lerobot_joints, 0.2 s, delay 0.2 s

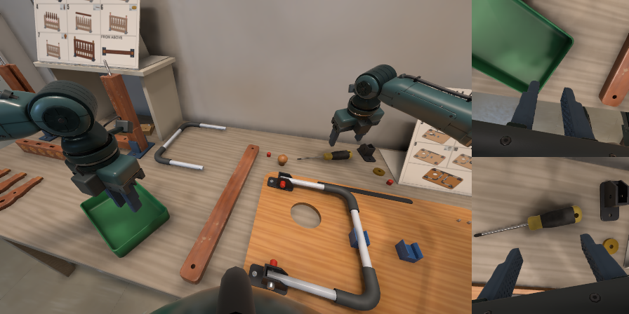R joints 87 47 -81 76 71 -86 22, 605 -352 114, 27 -16 -95, 8 -98 19, 73. L joints 113 61 -105 129 102 -87 -133, 346 224 133, 0 -1 -100, -32 -95 1, 28. Torso joints 254. Base. Head 0 40. Camera 114 1 452, 77 0 -64, 0 -100 0
{"right_j1.pos": 87.2, "right_j2.pos": 47.0, "right_j3.pos": -81.3, "right_j4.pos": 75.5, "right_j5.pos": 70.7, "right_j6.pos": -86.3, "right_j7.pos": 21.7, "right_grip.pos": 67, "left_j1.pos": 112.9, "left_j2.pos": 61.3, "left_j3.pos": -104.5, "left_j4.pos": 128.6, "left_j5.pos": 102.4, "left_j6.pos": -87.1, "left_j7.pos": -133.0, "left_grip.pos": 26, "t1.pos": 254.1, "forward.pos": 0.0, "left.pos": 0.0, "turn_left.pos": 0.0, "pan.pos": 0.0, "tilt.pos": 40.0}

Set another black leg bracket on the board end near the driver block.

{"right_j1.pos": 83.8, "right_j2.pos": 49.4, "right_j3.pos": -79.2, "right_j4.pos": 69.0, "right_j5.pos": 65.9, "right_j6.pos": -78.7, "right_j7.pos": 30.7, "right_grip.pos": 67, "left_j1.pos": 112.9, "left_j2.pos": 61.2, "left_j3.pos": -104.7, "left_j4.pos": 128.4, "left_j5.pos": 102.4, "left_j6.pos": -87.6, "left_j7.pos": -133.2, "left_grip.pos": 26, "t1.pos": 254.0, "forward.pos": -0.1, "left.pos": 0.1, "turn_left.pos": 0.0, "pan.pos": 0.0, "tilt.pos": 40.0}
